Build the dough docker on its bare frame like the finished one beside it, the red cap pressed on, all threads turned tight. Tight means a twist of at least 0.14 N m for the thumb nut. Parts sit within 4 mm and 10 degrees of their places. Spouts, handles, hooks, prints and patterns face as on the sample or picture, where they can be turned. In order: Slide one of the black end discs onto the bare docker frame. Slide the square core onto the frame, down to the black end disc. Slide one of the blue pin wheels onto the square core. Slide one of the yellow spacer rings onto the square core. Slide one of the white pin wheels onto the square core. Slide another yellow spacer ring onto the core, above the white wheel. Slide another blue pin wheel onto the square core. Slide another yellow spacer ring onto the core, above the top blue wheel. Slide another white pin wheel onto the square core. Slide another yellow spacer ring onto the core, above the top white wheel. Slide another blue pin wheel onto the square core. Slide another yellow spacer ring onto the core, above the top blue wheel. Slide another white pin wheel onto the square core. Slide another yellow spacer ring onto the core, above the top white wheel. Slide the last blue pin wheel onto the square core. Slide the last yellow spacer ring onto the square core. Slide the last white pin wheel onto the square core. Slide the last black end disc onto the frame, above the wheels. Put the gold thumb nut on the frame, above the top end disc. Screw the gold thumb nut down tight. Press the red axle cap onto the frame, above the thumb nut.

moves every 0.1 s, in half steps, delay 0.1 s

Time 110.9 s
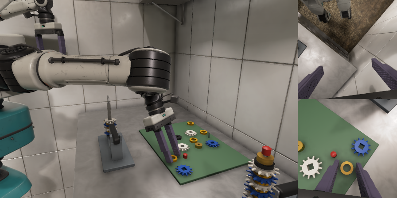C517 R522600395533591474438500421044e500513342 L381520482500600500408500539128e309472474

hold
hold
hold
R500500500500500500485
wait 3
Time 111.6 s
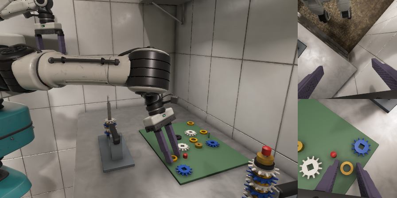C517 R522600395533591474438500421044e500513342 L381520482500600500408500539128e309472474

hold
hold
R499488502
R496468505500500500496
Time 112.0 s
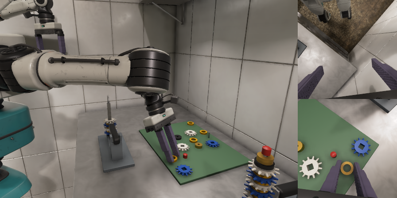C517 R522600395533591474438500421033e500513342 L381520482500600500408500539128e309472474

R484448513
R469432525
R456428537
R447430544
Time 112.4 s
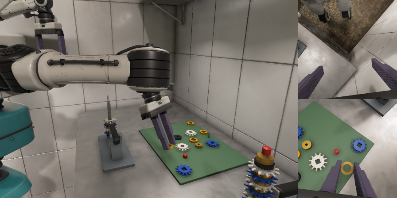C517 R517588399534591475438501421033e500512342 L381520482500600500408500539128e309472474

R444434547
R441438549
R437442549499500502500
R436444551
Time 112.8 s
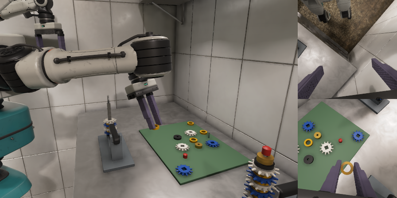C517 R504573410534591474438501421033e501506353 L381520482500600500408500539128e309472474

R434446550
R432450550e488456572
R432450550e478436571
R431450549e470430570
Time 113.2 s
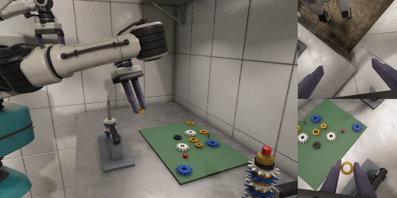C517 R489561421533591474438500421033e500498369 L381520482500600500408500539128e309472474

R429452548e462430567
R427456547e457436565
R424460542e450438560
R420464536e447446557
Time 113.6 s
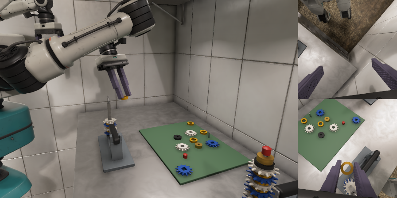C517 R473551431533590474438500421033e492483384 L381520482500600500408500539128e309472474

R428476522e460468545
R444494502e478486526
R466504494
hold
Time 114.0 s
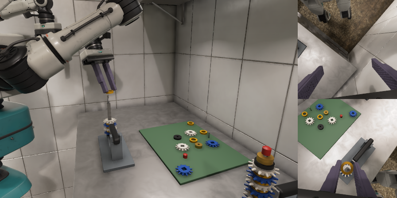C517 R459547435534591474438500421033e483474394 L381520482500600500408500539128e309472474

hold
hold
R500522500
R498542499
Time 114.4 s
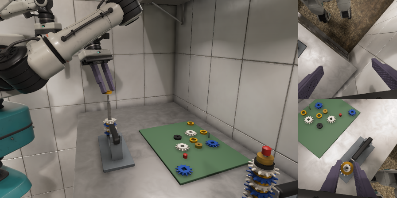C517 R458547434533591474438500421033e482474394 L381520482500600500408500539128e309472474

R500548500
R500542500
R500530500
R500520500
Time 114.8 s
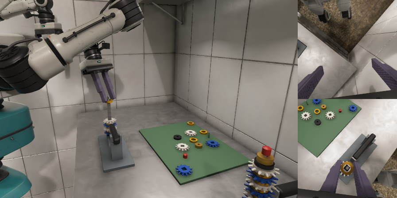C517 R458557434533591474438500421033e484478397 L381520482500600500408500539128e309472474

R500510500
hold
hold
R500522500e498502506
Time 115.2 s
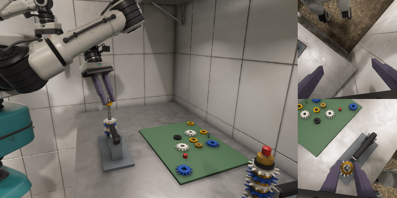C517 R458559434533591474438500421033e484480397 L381520482500600500408500539128e309472474

R500546500
R500562500
R500568500
R500554500
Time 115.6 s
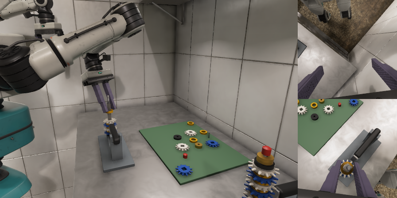C517 R458570434533591474438500421033e484483400 L381520482500600500408500539128e309472474

R500536500
R500518500
hold
hold
